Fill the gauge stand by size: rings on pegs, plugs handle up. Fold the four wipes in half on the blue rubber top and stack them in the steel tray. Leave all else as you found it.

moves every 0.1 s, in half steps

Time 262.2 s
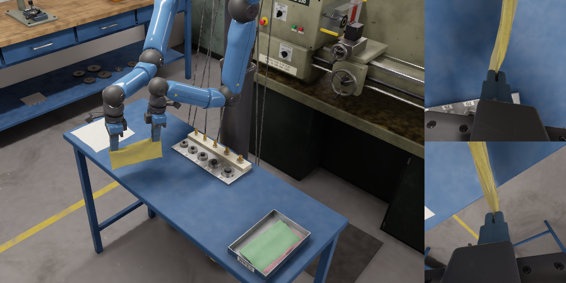C537 R412756571491600496539500408002e449698655 L450756588491599495461501592002e529724629

hold
hold
B500502501
B500509505
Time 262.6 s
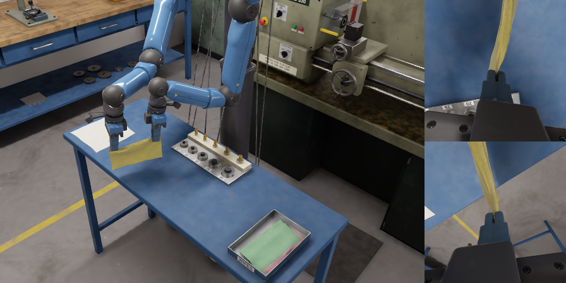C537 R412756571491600496539500408002e450698654 L450756588491599495461501592002e529724628

B499520510
R496448469 B498532515
B498541519
B498547523
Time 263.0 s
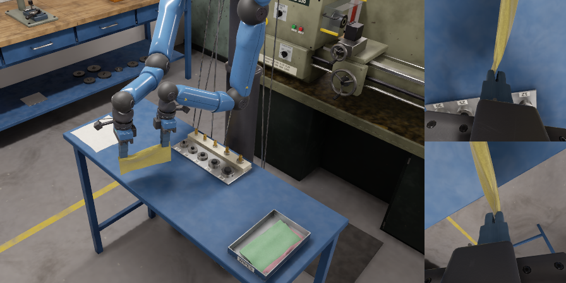C537 R426756558492600496543500410002e460698642 L463756576491599494457501590002e541724620

B497551526
B497553526
B497552526
B497550525
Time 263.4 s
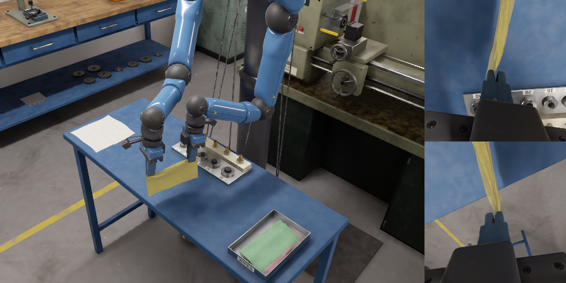C537 R454756533491600495550500413002e480698621 L490756554491599494450501586002e563724605

B497546523
B498540520
B499532517
B499523512
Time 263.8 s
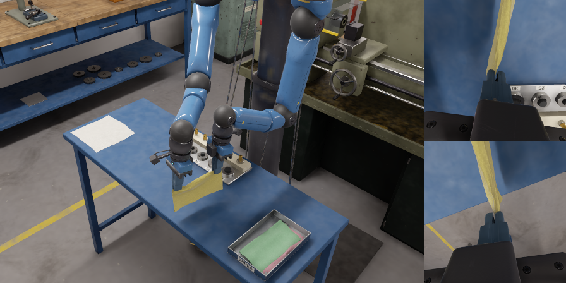C537 R478756516491599495556501417002e498698605 L512756539491599494444500583002e581724595

B500513506
B501506503
B502510505
B505522510
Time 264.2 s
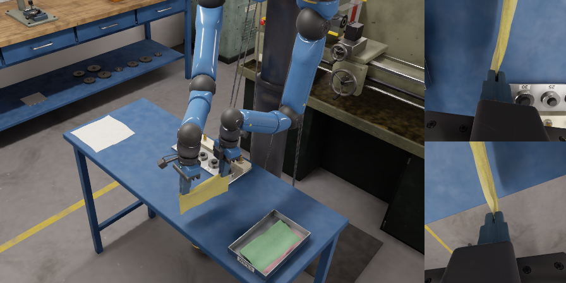C537 R482756512492600494557500418002e502698601 L516756536492599493443501582002e586724592

B508536516
B510547521
B511556524
B511560526
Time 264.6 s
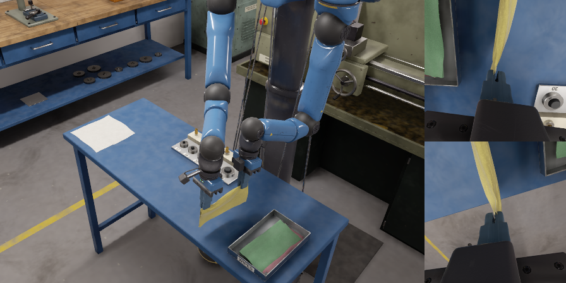C537 R504756492492600494562500421002e518698582 L537756518492599493438501578002e602724578

B511560527
B511557526
B511552523
B509546520
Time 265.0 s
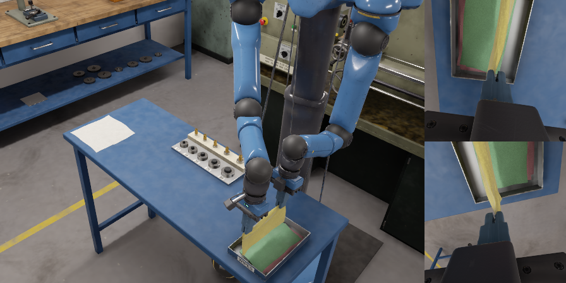C537 R535756468492599493568500427002e542698559 L566756496493599492432500573002e625724562

B508537517
B506526513
B503514507
hold
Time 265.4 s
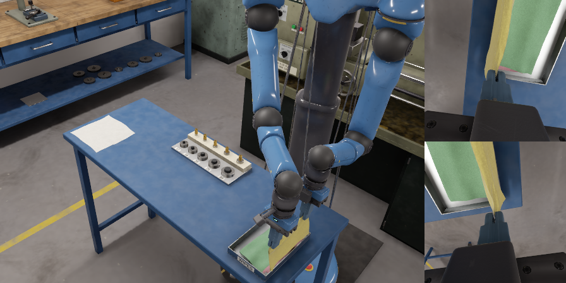C537 R552756456492599493571501429002e554698548 L581757486492599493429500570002e637724555

hold
hold
hold
hold
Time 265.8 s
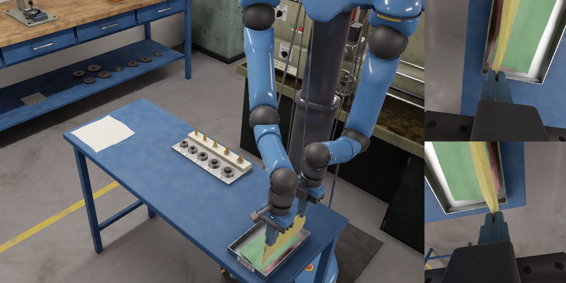C537 R549756459493600493571500429002e553698549 L578756488494599492429501570002e637724555

hold
hold
hold
hold
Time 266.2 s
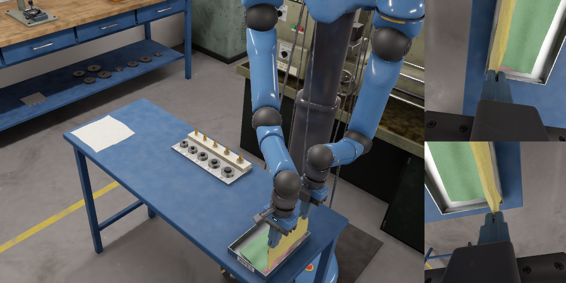C537 R551756457493600493571500429002e554698549 L580756487493599492429500570002e637724555

hold
R502450475 L503498503
hold
hold
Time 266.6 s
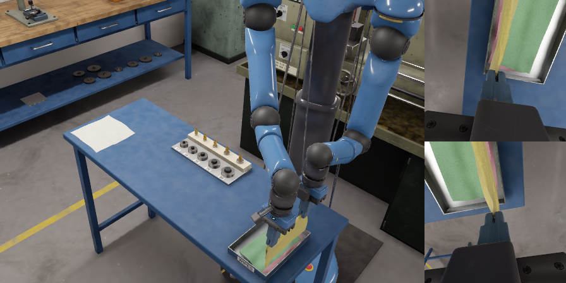C537 R550756458493600493571500429002e553698549 L580756487493599492429501570002e637724555

hold
hold
hold
hold
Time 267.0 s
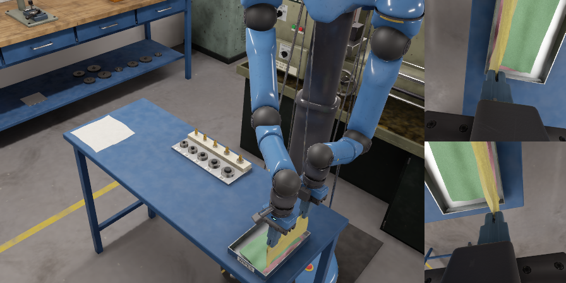C537 R550756458493600493571500429002e554698549 L580756487493599492429501570002e637724555

hold
hold
R503452473 L501506504
R503456473 L501510504502500499500
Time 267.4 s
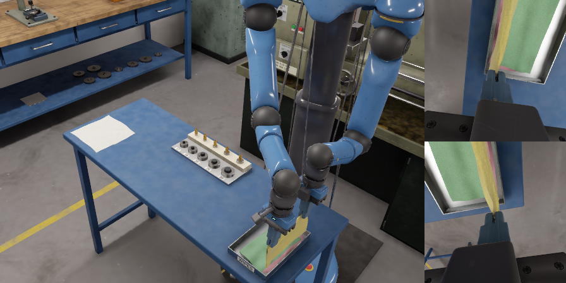C537 R550756458493600493571500429002e553698549 L580756487493599492429501570002e637724555

R503460473 L500516506
R502464472 L498522507502500499500
R499470474 L498528510
R496472477 L496528511502500499500
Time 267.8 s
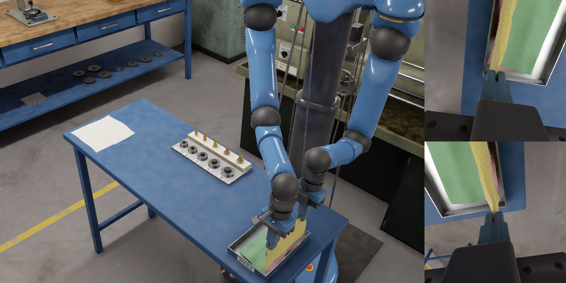C537 R550760458493600494571501429002e553699549 L579760488494600493429500570002e637724555

R493470480 L492526515
R490466482 L487522519
R488466486482498497500 L486520520502498499500
R487466485 L486520520
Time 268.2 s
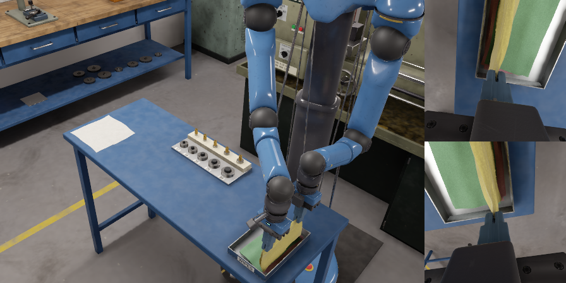C537 R548765461494600494571500430002e552702552 L577765491495600495429500570002e638725556

R487468485 L485520519502500499500
R487470485484500500500 L485522519
R485472486 L485520519502500499500
R487472488 L486520520
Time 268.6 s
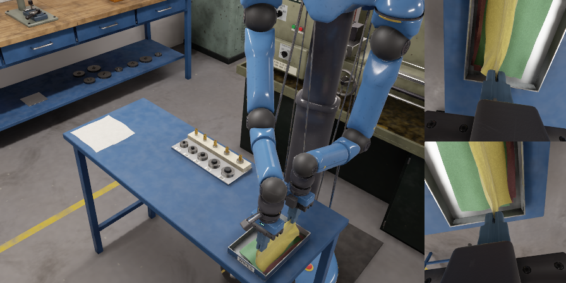C537 R544769465494600494571500430002e550705555 L573769494497600496429500570002e637725556

R487474488 L486520520502500499500
R485474486 L487522519
R487474485 L488520516502500499500
R490472482 L490518516
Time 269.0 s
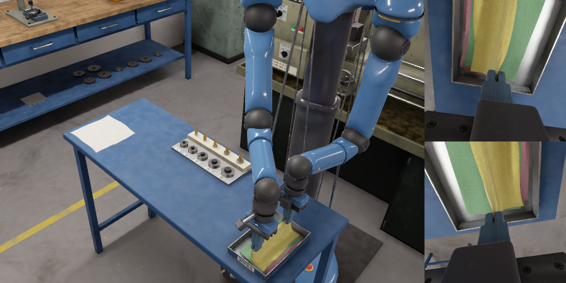C537 R541773468494600493571499430002e549707559 L570774497498600497429500570002e636724556

R491472481487498501500 L492518515502500499500
R491474481 L492518512
R491472481 L492518512502500499500
R491472481 L491518514
